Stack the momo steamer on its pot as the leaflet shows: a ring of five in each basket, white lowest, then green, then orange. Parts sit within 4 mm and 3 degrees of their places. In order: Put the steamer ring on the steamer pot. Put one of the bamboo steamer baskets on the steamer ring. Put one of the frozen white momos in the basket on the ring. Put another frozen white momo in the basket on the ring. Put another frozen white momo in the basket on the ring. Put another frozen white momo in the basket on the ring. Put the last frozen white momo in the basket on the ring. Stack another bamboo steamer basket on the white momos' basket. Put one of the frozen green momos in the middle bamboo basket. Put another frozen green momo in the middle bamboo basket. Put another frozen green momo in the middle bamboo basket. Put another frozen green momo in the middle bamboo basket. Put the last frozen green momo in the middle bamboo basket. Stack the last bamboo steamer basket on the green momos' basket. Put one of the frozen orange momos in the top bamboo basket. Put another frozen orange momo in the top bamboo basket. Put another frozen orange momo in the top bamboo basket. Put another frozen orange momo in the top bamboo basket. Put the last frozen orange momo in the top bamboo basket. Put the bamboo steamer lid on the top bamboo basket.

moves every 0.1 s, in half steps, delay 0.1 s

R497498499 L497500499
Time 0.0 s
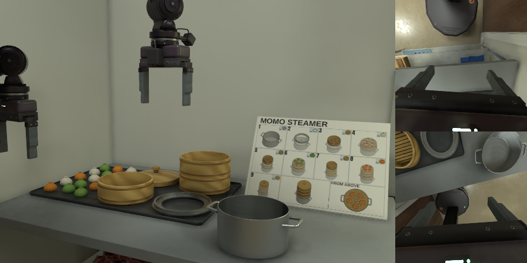C509 R479516462500600500584500446110e503425395 L391547461500600500416500554110e328516403

B502499496
B506496487
B512492474
B517488461
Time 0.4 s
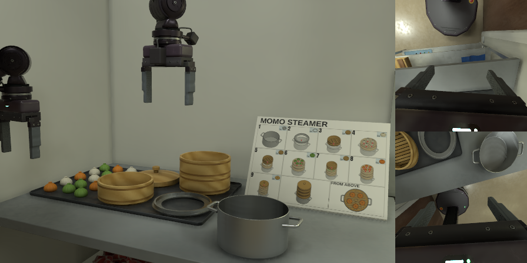C509 R486516458500600500581500442110e506425391 L398547462500600500419500558110e332516406

B522484449
B526480440
B529478433
B531477429
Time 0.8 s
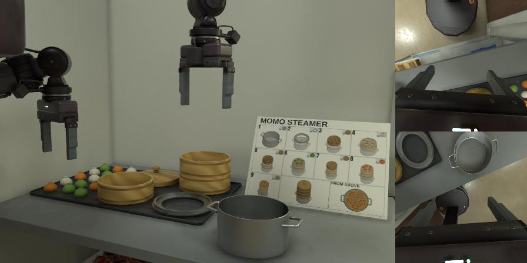C509 R513516441499600500569500427110e518425373 L428548462500600500431500573110e350516419

B531476427
B531476428
B530477430
B528479435
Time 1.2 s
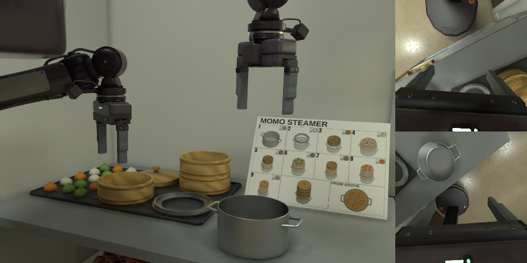C509 R536516418499600500553501415110e528425347 L456547455500600500447500585110e374516429

L497498499 B524482443
B520485453
B516488463
B511493476
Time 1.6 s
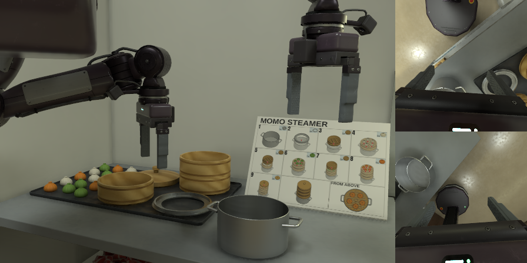C509 R550516397499600501540501408110e531425329 L477547446500600500460500592110e391516433

B505497489
hold
hold
hold
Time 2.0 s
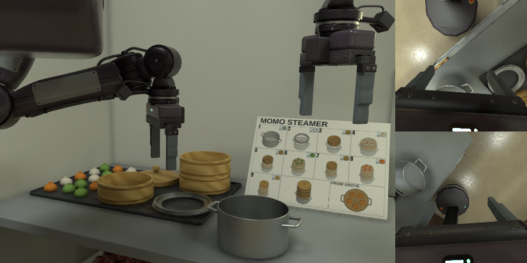C509 R551516395500600500538500407110e532425327 L479547445500600500462500593110e394516434

hold
hold
hold
hold
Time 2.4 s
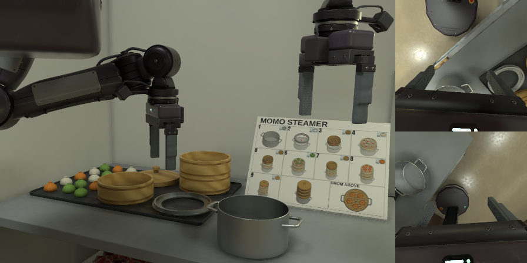C509 R551516394499600500538501407110e532425327 L480547445500600500462500593110e394516434

hold
hold
L500498500
L506496499501504497500
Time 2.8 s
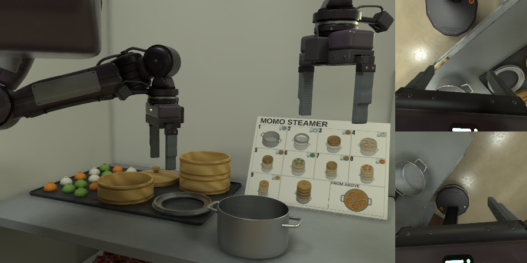C509 R551516395500600500538500407110e532425327 L479547445500600500462500593110e394516434

L517494498503508492500
L527490495503510489500
L538484494503514485500
L547480491506520481500
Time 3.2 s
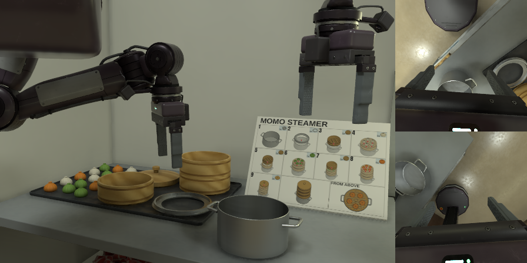C509 R551516395499600500538500407110e532425327 L486545444508600502470500595110e397518436

L554476486509524478500e526514543
L559472483510528475500e530514550
L562468477510532472500e536512549
L566464471512536471500e543510552
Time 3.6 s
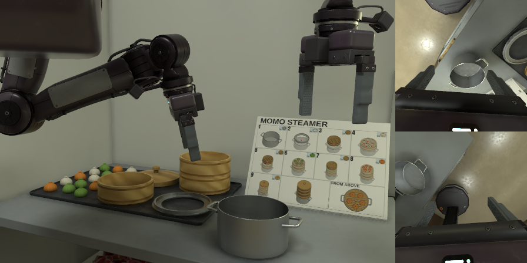C509 R551516395500600500538500407110e532425327 L499539440527596506491496600110e403521447

L564462467514538470500e547508557
L561460462514542470500e547504561
L557462457517546471500
L549466455519550472500
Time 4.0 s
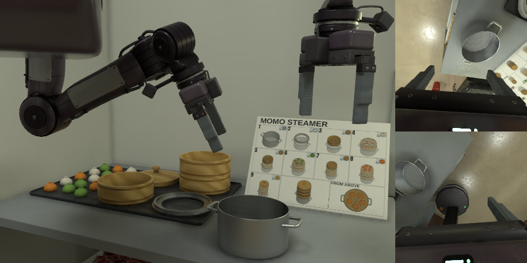C509 R551516395500600500538500407110e532425327 L515530430552586504525480595110e414522461

L540472455520550474500
L532480457524552476500
L523492461526554480500
L514504470528554484500
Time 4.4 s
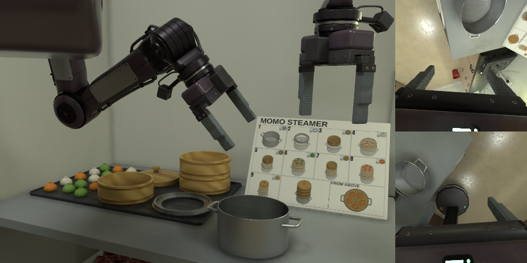C509 R551516395500600500538500407110e532425327 L522527422564577497551460576110e427517478

L505516484529552487500
L499528498530550493500
L492538515531548500500e529444566
L484544535533544503500e529432569
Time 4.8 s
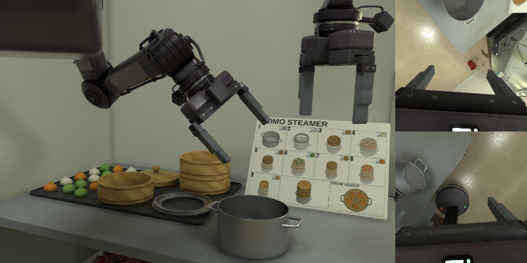C509 R551516395500600500538500407110e532425326 L522533421566575490571443540110e436504497

L483548558533540508500e522422570
L479552578533534512500e515418564
L473550597532528518500e508416559
L470544612529522521500e498416553
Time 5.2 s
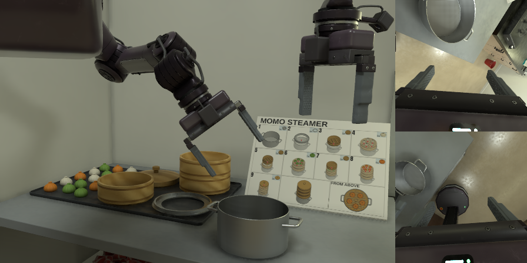C509 R551516395500600500538500407110e532425326 L518544438556582493583444505110e439486511

L467534623527516522500e490416546
L460526628525512523500e482422539
L453518632522506525500e474424533
L448510630517500525500e469428527
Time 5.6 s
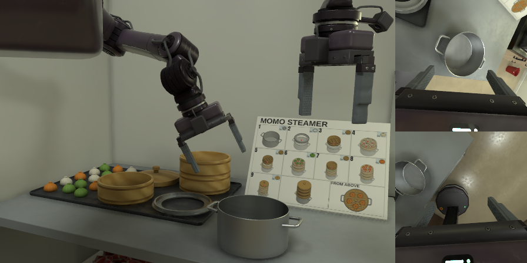C509 R551516395499600500538500407110e532425326 L510550467541591505591460487110e434468521

L444502623513496525500e465438520
L440496614510492524500e462444517
L438490602507490521500e459450512
L436488589501488520500e456458507
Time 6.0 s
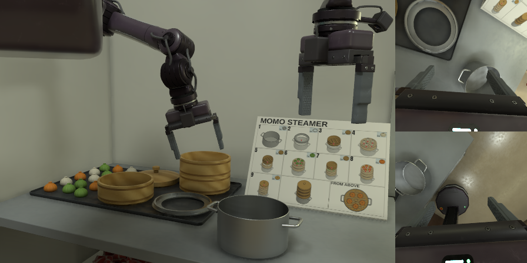C509 R551516395500600500538500407110e532425326 L497550493524596514597477489110e424455524

L436488576498486519500e461468502
L438488563498486517500e464476500
L442488550494486514500e464480500
L445490537492488511500e463484499
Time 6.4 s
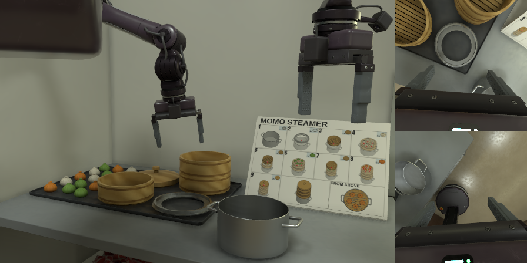C509 R551516395500600500538500407110e532425326 L484547508510599512599490500110e414449525

L448492527492488511500e470492498
L455492518491488509500e476498497
L462494513490490507500e479498498
L470494507491492505500e484498499
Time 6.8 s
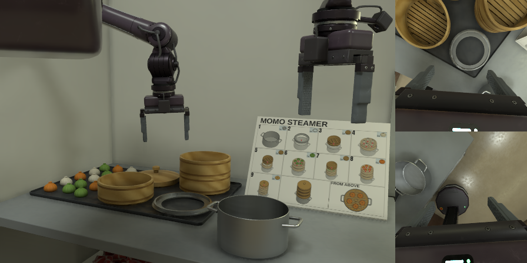C509 R551516395500600500538500407110e532425326 L474546513503600505600497509110e405448523

L474496502493492504500e487498497
L479496499495494503500e492500497
L484496499495496503500e496502500
L490498498e500500500
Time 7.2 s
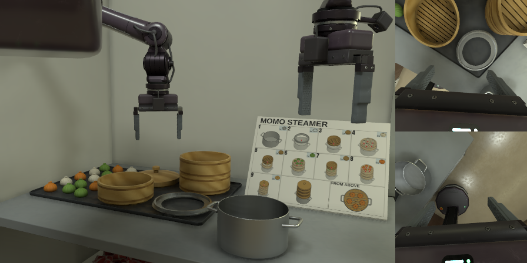C509 R551516395500600500538500407110e532425327 L469546514500600500599500514110e402448523

L494498496500498500500
hold
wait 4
L498498496
L497496495
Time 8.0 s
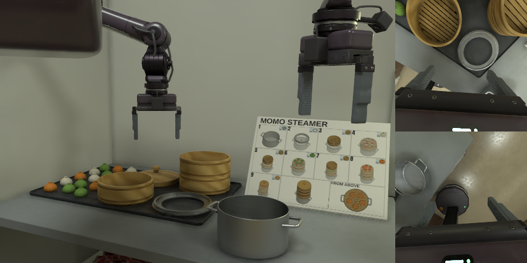C509 R551516395500600500538500407110e532425327 L469546514500600500599500515110e401448522

hold
hold
hold
R498502496e500506504 L499502498e511500503
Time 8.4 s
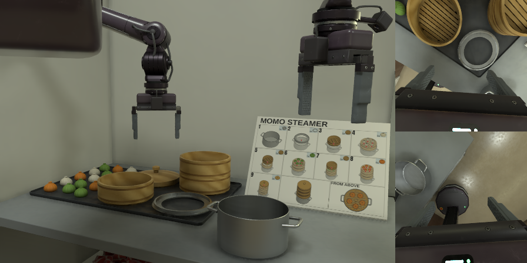C509 R551516395500600500538500407110e532425327 L468545513500600500599500515110e401448522

R498512496e500516504 L499510498e511508503
R498522496e502526504 L501520497500500500500e508522503
R499532498e503534505 L498532496e508532503
R499544498e503542505 L496544497e510536502
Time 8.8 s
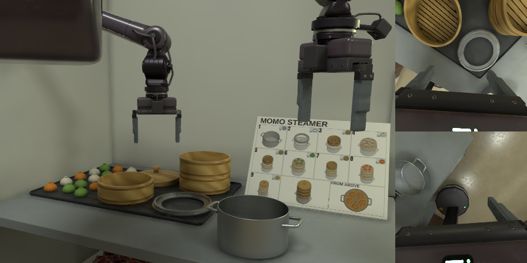C509 R551521395500600500538500407110e532430327 L468551513500600500599500515110e401452522

R498550496e503546505 L499548498e510540502
R498544496e502544504 L499542498e508540503
R498538496e502542504 L498538496e507538501
R498538496e502540504 L498536496e507536501
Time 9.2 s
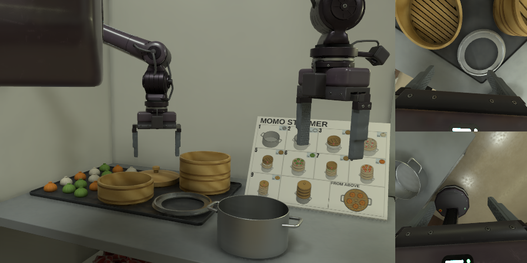C509 R551531395499600500538500407110e532440327 L469561513500600500599500515110e402461523

R498536496e500538504 L498534496e507536501
R499540498e501542506 L499540498e508540503
R499542498e502544504 L499542498e507542501
R499540498e502542504 L499540498e505540502
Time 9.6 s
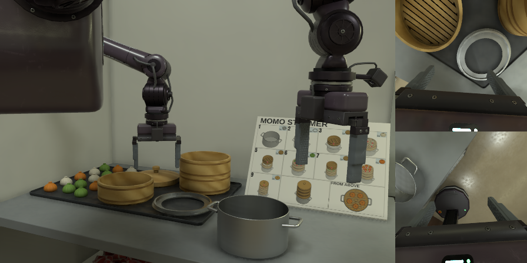C509 R551541395500600500538500407110e532449327 L469570513500600500599500515110e402470523

R498538496e502540504 L499536498e505538502
R498534496e500536504 L499532498e505534502
R498536496e500540504 L496536497e505536502
R499538498e502544504 L499538498e505542502
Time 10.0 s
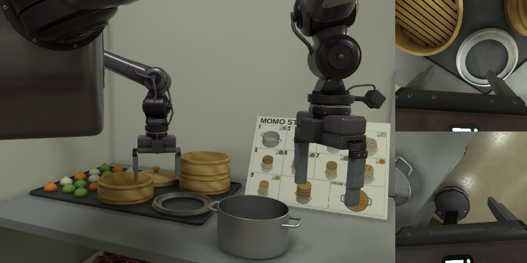C509 R551549395500600500538500407110e532458327 L469579513500600500599500515110e402479523

R499538498e502542504 L498538496e505540502
R499536498e500538504 L498534496e505536502
R498528496e499534503 L501524497e503538501
R498514496e499522503 L499512498e503526501
